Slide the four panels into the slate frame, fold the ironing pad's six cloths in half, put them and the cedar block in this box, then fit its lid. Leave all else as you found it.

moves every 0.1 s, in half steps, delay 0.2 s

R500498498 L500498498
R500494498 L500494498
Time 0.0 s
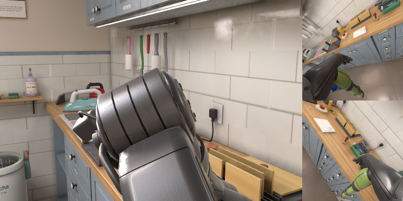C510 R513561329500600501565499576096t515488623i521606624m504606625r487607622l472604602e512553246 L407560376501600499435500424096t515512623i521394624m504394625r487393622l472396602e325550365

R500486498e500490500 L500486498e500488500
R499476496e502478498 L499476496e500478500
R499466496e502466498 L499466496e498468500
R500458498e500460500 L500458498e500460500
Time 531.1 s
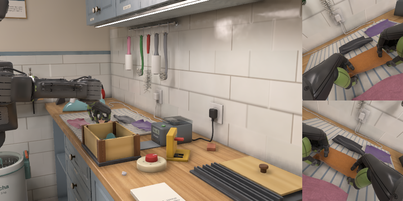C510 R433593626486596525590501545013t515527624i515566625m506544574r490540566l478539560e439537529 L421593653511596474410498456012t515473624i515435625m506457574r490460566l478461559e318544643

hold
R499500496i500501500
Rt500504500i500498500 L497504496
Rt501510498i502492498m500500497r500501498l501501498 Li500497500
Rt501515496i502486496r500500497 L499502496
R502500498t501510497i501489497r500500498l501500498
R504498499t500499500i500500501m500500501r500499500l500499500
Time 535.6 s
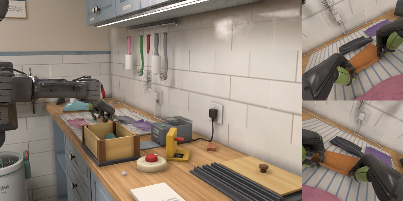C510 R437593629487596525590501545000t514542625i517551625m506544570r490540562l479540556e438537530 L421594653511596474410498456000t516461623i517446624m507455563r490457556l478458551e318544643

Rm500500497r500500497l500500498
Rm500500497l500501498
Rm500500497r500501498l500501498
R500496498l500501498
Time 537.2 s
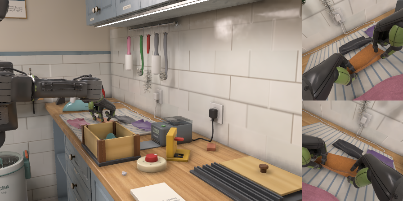C510 R438589630482595527586502552011t515528624i515565625m507543574r490540565l479539560e440536528 L421594653511596474410498456000t516461623i517446624m507455563r490457556l478458551e318544643

R500512498
R499512496
R499508496
R500504498
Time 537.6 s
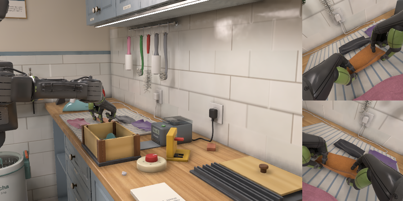C510 R438592631481594527585502553017t515525624i515569625m507543574r490540566l479539560e439538528 L421594653511596474410498456000t516461623i517446624m507455563r490457556l478458551e318544643

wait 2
Ri499501500
hold
R498498498
R498498498
hold
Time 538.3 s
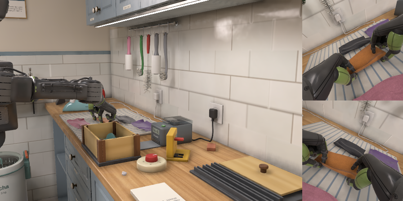C510 R438593631481594527585502553017t515524624i515569625m507543574r490540566l479539560e439538528 L421594653511596474410498456000t516461623i517446624m507455563r490457556l478458551e318544643

hold
hold
R498500498
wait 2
R499502496
hold
Ri500501501
R500500498
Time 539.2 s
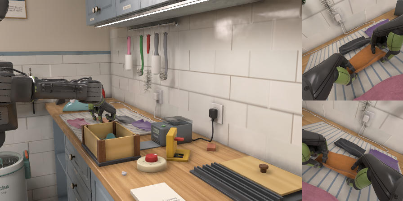C510 R437593631481594527585501553017t515524624i515569626m507543574r490540566l479539560e439538529 L421594653511596474410498456000t516461623i517446624m507455563r490457556l478458551e318544643

hold
Ri500501500
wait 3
R497502496t500503499i500496499
Rt501509498i501491498m500500499r500500498l500501498
R495500495t500502500i500497500m500500501r499500500l500501500
R495500495t501505499i501494499m500500499r500500499l500500499
R495500495t500498501i500501500m500500501r500500501l500500501
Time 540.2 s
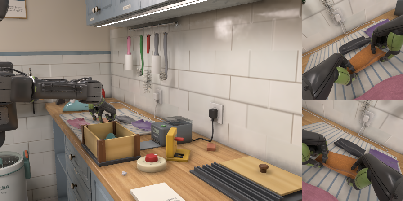C510 R437593631481594527585502553009t515530623i516564625m507543573r490540565l479539559e439538528 L421594653511596474410498456000t516461623i517446624m507455563r490457556l478458551e318544643

R495500495t500505499i501494498m500500499r500500499l500500499
R495500495t500511497i501489497m500500497r500500497l500500497
R497500494t501514496i502486496l501500497
R497498494t501510497i501490497m500500497r500500497l501501497
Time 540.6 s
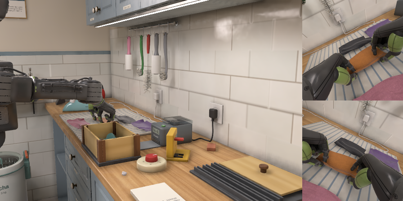C510 R436593630481594527585502553006t515532623i516561624m507543573r490540565l479539559e439539528 L421594653511596474410498456000t516461623i517446624m507455563r490457556l478458551e318544643

R497498494t501507498i501493498m500500497r500500497l501501498
R495500495m500500497l500500498
Rt501508498i501493498m500500497r500500497l500500498
R495502495t501509497i501492497m500500497l500500498
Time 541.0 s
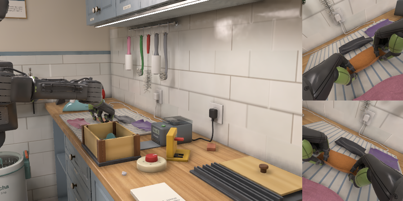C510 R435593630481594527585502553000t516539622i517554622m507543568r490540560l479540555e440539528 L421594653511596474410498456000t516461623i517446624m507455563r490457556l478458551e318544643

Rt501510497i501491497m500500497r500501497l500501498
Rm500500497l500501498
R497502496m500501498
Rt501511497i502490497r499501499l500501499
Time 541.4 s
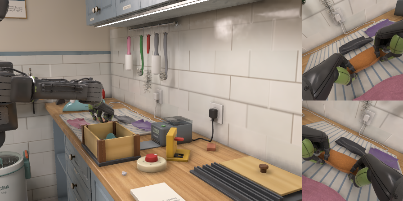C510 R435593629481594527585501553000t516539622i517554623m507544565r490541557l479541552e440539528 L421594653511596474410498456000t516461623i517446624m507455563r490457556l478458551e318544643

Rm500501499
Rt501512496i502489496r500502499
R497502496t501513495i502488495
hold
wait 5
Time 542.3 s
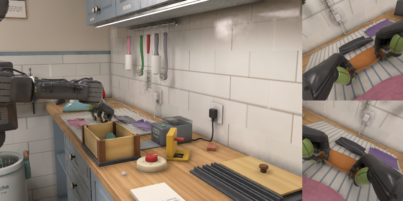C510 R435593629481594527585502553000t516539623i518553624m507545563r490543556l478542551e440539528 L421594653511596474410498456000t516460623i517446624m507455563r490457556l478458551e318544643

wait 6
R498496498 L502496498
R498486498 L502488498
R500474500502502500500 L506474499498500498500
R504460501502504498500 L508460499
R506452499500504498500 L510450498500500498500
R506446499500506498500 L510444498500500498500
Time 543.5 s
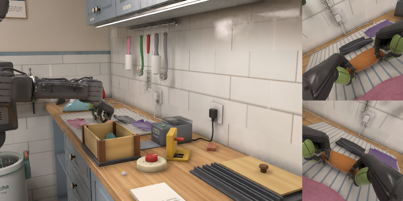C510 R435590630482594528586501552000t516539623i518553624m507545563r490543556l478542551e440536528 L422590654511595472410498456000t516460623i517446624m507455563r490457556l478458551e319543643

R506444497 L510440500
R506442497500504500500 L512442498
R507442495500506500500 L512442496500500498500
R507444493500506500500 L511444494
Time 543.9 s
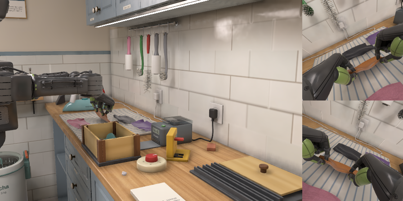C510 R437577630484595528588500548000t516539623i518553624m507545563r490543556l478542551e440529528 L425577654512595472410498456000t516460623i517446624m507455563r490457556l478458551e322540644

R508448485500504500500 L510446488498500500500
R510454476500504500500 L511452478
R512462464 L510460464
R511466454 L511466454e510484500
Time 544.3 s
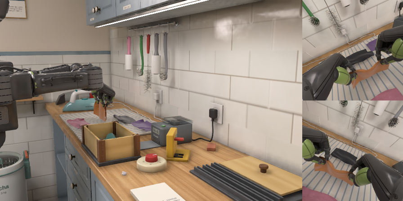C510 R439566628485595529589500545000t516539623i518553624m507545563r490543556l478542551e442523526 L427566652512595471410498456000t516460623i517446624m507455563r490457556l478458551e325536644

R512470447 L512470449e512484500
R510470450 L512470449
R512472449498500502500 L512470449i502513495
R510470450 L512470449498500502500
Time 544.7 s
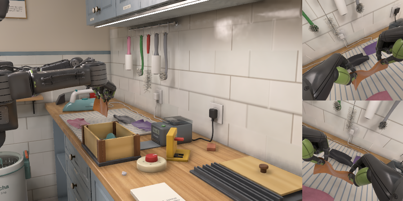C510 R441561619485595529590500545000t516539623i518553624m507545563r490543556l478542551e448520518 L430561643512595471410498456000t516460623i517446624m507455563r490457556l478458551e327533644

R510470450 L512470449
R513470451 L510470450
R511474456 L509474456
R508478462 L508478462
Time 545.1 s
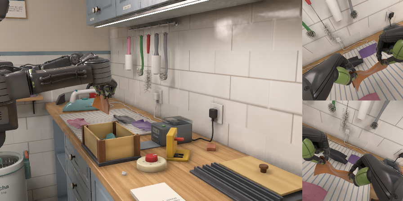C510 R444554608485595529590501544000t516539623i518553624m507545563r490543556l478542551e452517508 L432555633511595470410497456000t516460623i518446624m507455563r490457556l478458551e332531644

R506484473 L505484471
R503490481498500502500 L503488481
R500494490 L502492489
hold
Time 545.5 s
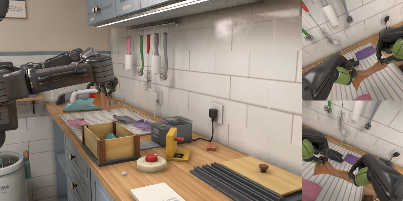C510 R446551602484595529590501544000t516539623i518553624m507545563r490543556l478542551e454515503 L434551626511595470410497456000t516460623i518446624m507455563r490457556l478458551e335529643

hold
hold
hold
R499498496
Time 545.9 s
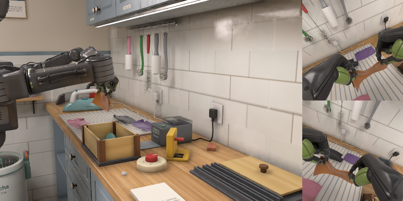C510 R446550601484595528590502544000t516539623i518553624m507545563r490543556l478542551e454515503 L434550625511595470410497456000t516460623i518446624m507455563r490457556l478458551e335529643

hold
hold
hold
hold
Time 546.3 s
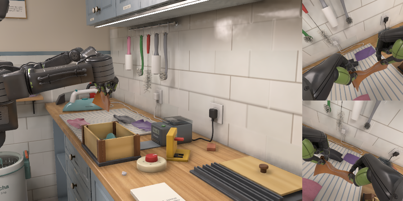C510 R446550601484595528590502544000t516539623i518553624m507545563r490543556l478542551e454515503 L434550625511595470410497456000t516460623i518446624m507455563r490457556l478458551e335529643

hold
hold
hold
hold
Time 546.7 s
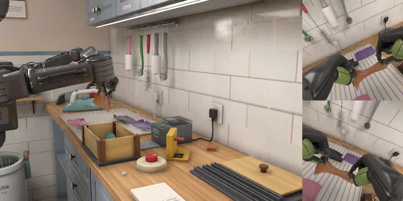C510 R446550601484595528590502544000t516539623i518553624m507545563r490543556l478542551e454515503 L434550625511595470410497456000t516460623i518446624m507455563r490457556l478458551e335529643

hold
hold
hold
hold
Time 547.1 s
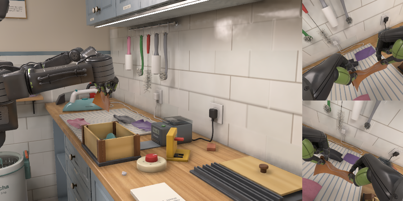C510 R446550601484595528590502544000t516539623i518553624m507545563r490543556l478542551e454515503 L434550625511595470410497456000t516460623i518446624m507455563r490457556l478458551e335529643

hold
hold
hold
hold
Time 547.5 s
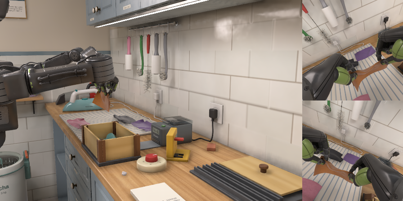C510 R446550601484595528590502544000t516539623i518553624m507545563r490543556l478542551e454515503 L434550625511595470410497456000t516460623i518446624m507455563r490457556l478458551e335529643

hold
hold
hold
hold
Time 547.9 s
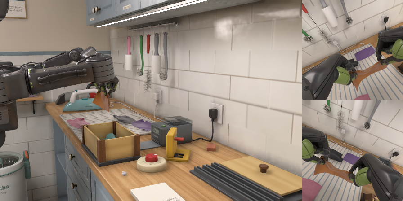C510 R446550601484595528590502544000t516540623i518553624m507545563r490543556l478542551e454515503 L434550625511595470410497456000t516460623i518446624m507455563r490457556l478458551e335529643

hold
hold
hold
hold
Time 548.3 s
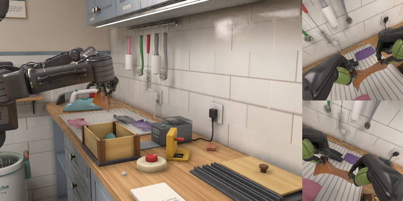C510 R446550601484595528590502544000t516540623i518553624m507545563r490543556l478542551e454515503 L434550625511595470410497456000t516460623i518446624m507455563r490457556l478458551e335529643

hold
hold
hold
hold
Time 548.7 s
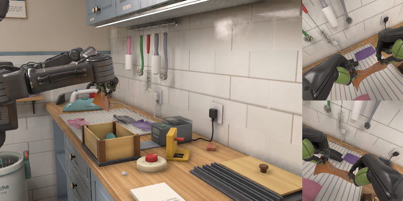C510 R446550601484595528590502544000t516540623i518553624m507545563r490543556l478542551e454515503 L434550625511595470410497456000t516460623i518446624m507455563r490457556l478458551e335529643

hold
hold
hold
hold
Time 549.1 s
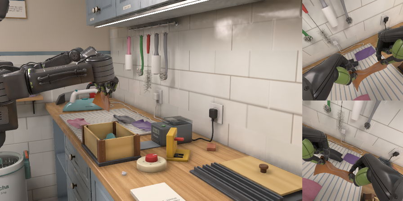C510 R446550601484595528590502544000t516540623i518553624m507545563r490543556l478542551e454515503 L434550625511595470410497456000t516460623i518446624m507455563r490457556l478458551e335529643

hold
hold
hold
hold
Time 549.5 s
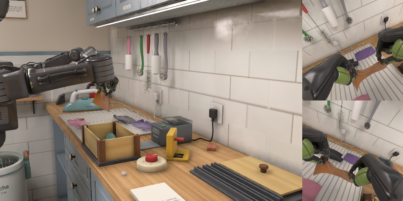C510 R446550601484595528590502544000t515540623i518553624m507545563r490543556l478542551e454515503 L434550625511595470410497456000t516460623i518446624m507455563r490457556l478458551e335529643

hold
hold
hold
R500496488 L500498488
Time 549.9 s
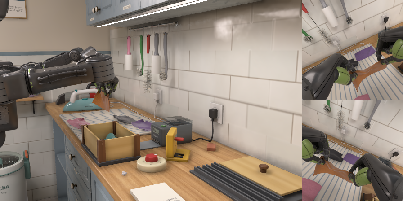C510 R446550601484595528590502544000t515540623i518553624m507545563r490543556l478542551e454515503 L434550625511595470410497456000t516460623i518446624m507455563r490457556l478458551e335529643

R503496479 L501496480
R505494467 L503494467502500500500
R505494457500500498500 L506494459502500498500
R508494448 L506494448502500498500e516490497
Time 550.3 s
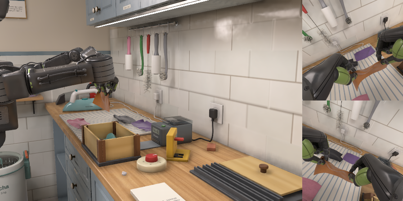C510 R446550598484595528590502544000t515540623i518553624m507545563r490543556l478542551e456515499 L434550623511595470410497456000t516460623i518446624m507455563r490457556l478458551e336529643

R509494442 L507494440502500498500
R508494436500498498500 L508494438502500498500
R508492436 L509494440502500498500
R510494438 L506494438503500495500
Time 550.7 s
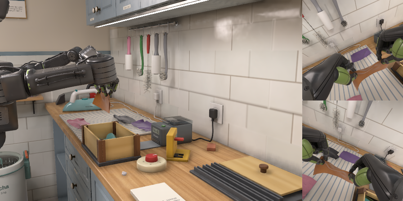C510 R448549587485595528590501544000t515540623i518553624m507545563r490543556l478542551e458515488 L436549612513595472410499456000t516460623i518446624m507455563r490457556l478458551e340528642

R511494440498500498500 L507492440
R508494438 L507494440502500498500
R508494438 L506494438502500498500
R508494438500500498500 L506492438502500498500
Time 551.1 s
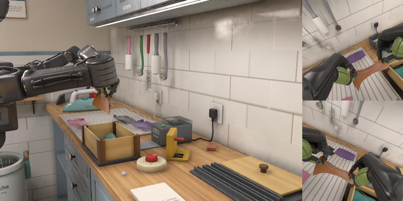C510 R450548574486595527589500545000t515540623i518553624m507545563r490543556l478542551e459516475 L438548599515595473410502456000t516460623i518446624m507455563r490457556l478458551e347527640

R508492438 L507492440501500496500
R506494438 L507496440501500496500
R507498440498500500500 L507498440502500498500
R507500440 L507500440502500498500e543488475
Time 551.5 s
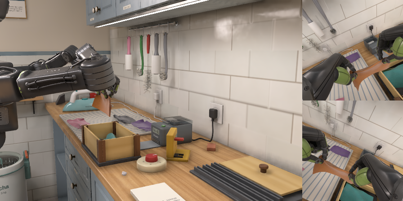C510 R453547560487595527589499545000t515540623i518553624m507545563r490543556l478542551e458517462 L440547586518595475411505455000t516460623i518446624m507455563r490457556l478458551e355526636

R507500440498500502500 L507500440502500498500e541490475
R507500440 L507500440501500496500e540494473
R507502440 L507502442501500496500e540496471
R504502439498500502500 L507502440e540492469
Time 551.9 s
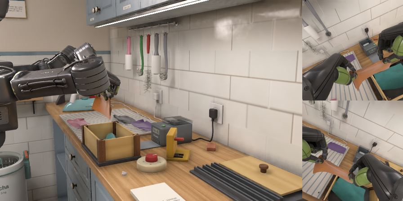C510 R455548545486595527589500545000t515540623i518553624m507545563r490543556l478542551e455519448 L442548571520595476411507455000t517460623i518446624m507455563r490457556l478458551e364524631

R505500441 L507500440501500496500e541496467
R505500441 L505502442e541496463
R505502442 L505502444501500496500
R502516447498500502500 L504516449
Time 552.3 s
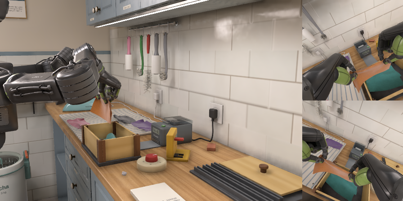C510 R456548533486595526589501545000t515540623i518553624m507545563r490543556l478542551e448521434 L444548559522595477411510456000t517460623i518446624m507455563r490457556l478458551e373522623

R501522453 L505520455
R498536462498500502500 L502536463
R495544468 L500544472
R491544479498500502500 L495544481498500500500
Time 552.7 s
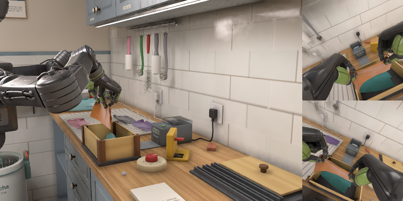C510 R457553522485595526589502545000t515540623i518553624m507545563r490543556l478542551e440525423 L446553548523595478411511455000t517460623i518446624m507455563r490457556l478458551e379524616

R486536488 L492536489498500502500
R487526494 L491528495
R489518498 L494518499
R494508499 L494508499
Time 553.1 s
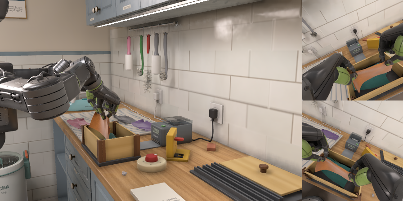C510 R456562518483595525589504545000t515540623i518553624m507545563r490543556l478542551e436527418 L445562545522595477411509455000t517460623i518446624m507455563r490457556l478458551e381529615

hold
hold
L498498500i501514494
hold
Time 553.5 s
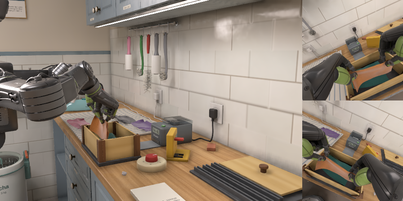C510 R455564517483595525589504545000t515540623i518553624m507545563r490543556l478542551e436527418 L445564544522595477411509455000t517460623i518445625m507455563r490457556l478458551e381530615

hold
R496498503 L496498503
R495498505 L495498505
hold
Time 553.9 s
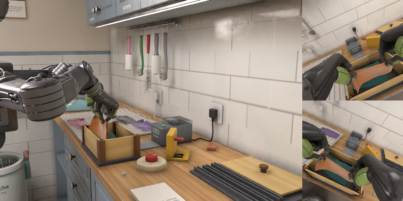C510 R455564518483595525589504545000t515540623i518553624m507545563r490543556l478542551e436527418 L445564544522595477411509455000t516460623i516445624m507455563r490457556l478458551e381530615

L496498503
hold
hold
Lt501487495
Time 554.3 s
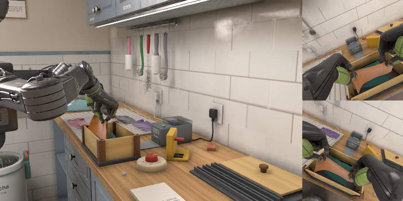C510 R455564518483595525589504545000t515540623i518553624m507545563r490543556l478542551e436527419 L445564545522595477411509455000t516460623i516445624m507455563r490457556l478458551e380530615

hold
hold
hold
hold
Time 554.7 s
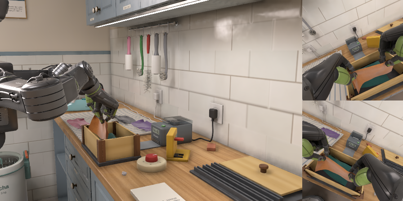C510 R455564518483595525589504545000t515540623i518553624m507545563r490543556l478542551e436527419 L445564545522595477411509455000t516460623i516445624m507455563r490457556l478458551e380530615

hold
hold
hold
hold
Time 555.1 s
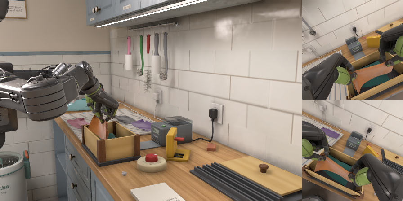C510 R455564518483595525589504545000t515540623i518553624m507545563r490543556l478542551e436527419 L445564545522595477411509455000t516460623i516445624m507455563r490457556l478458551e380530615

hold
hold
hold
hold
